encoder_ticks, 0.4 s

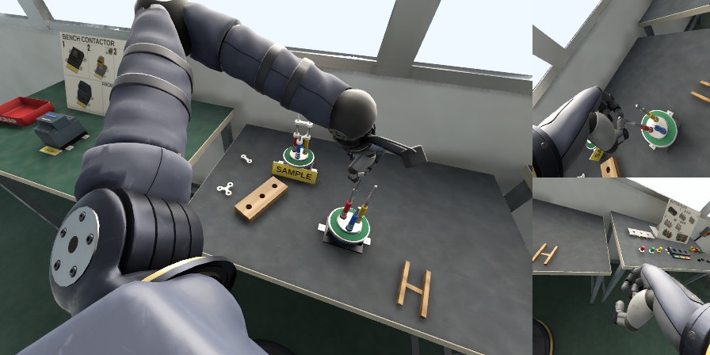R joints 26 132 -48 131 135 -19 -6, 360 -398 242, 0 26 -97, 100 0 0, 11, tips 17 28 106, 18 66 108, 6 43 74, -10 40 66, -21 39 59. L joints 125 51 -126 127 65 -62 82, 496 194 227, 0 0 -100, -100 0 0, 0, tips 17 -37 105, 19 -53 108, 7 -44 63, -10 -41 57, -21 -40 52. Torso joints 675. Base. Head 50 47. Camera 102 62 606, 44 52 -73, 76 -65 0
2342,3546,1504,3534,3582,1827,1979,11,17,28,106,18,66,108,6,43,74,-10,40,66,-21,39,59,3475,2630,617,3490,2786,1342,2984,0,17,-37,105,19,-53,108,7,-44,63,-10,-41,57,-21,-40,52,675,0,0,2048,2612,2581

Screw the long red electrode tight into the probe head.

2342,3546,1503,3534,3581,1829,1978,11,17,29,106,18,66,108,6,43,74,-10,40,65,-21,39,59,3466,2717,607,3412,3035,1572,2337,0,19,-51,97,22,-39,97,7,-46,63,-10,-42,56,-21,-41,51,676,0,0,2048,2612,2581
